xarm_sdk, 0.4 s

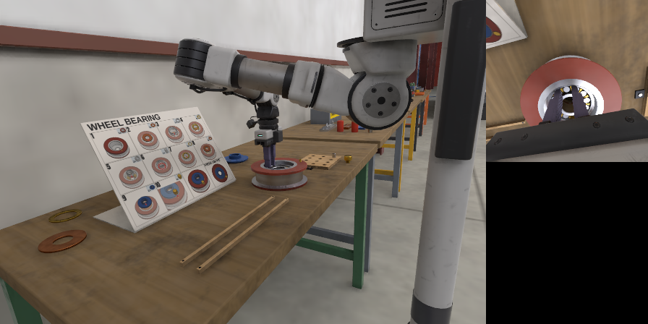R 604 -230 63, 0 0 -100, 0 -100 0, 19. Base. Camera 127 597 324, 56 -79 -25, -82 -56 -7
arm.set_servo_cartesian([603.5, -230.1, 62.5, -180.0, -0.2, 0.2])
arm.set_gripper_position(146)
base.move(0.0, 0.0, 0.0)

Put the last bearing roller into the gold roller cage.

arm.set_servo_cartesian([588.1, -271.2, 89.5, -179.9, -0.1, 0.2])
arm.set_gripper_position(177)
base.move(0.0, -0.2, 0.0)
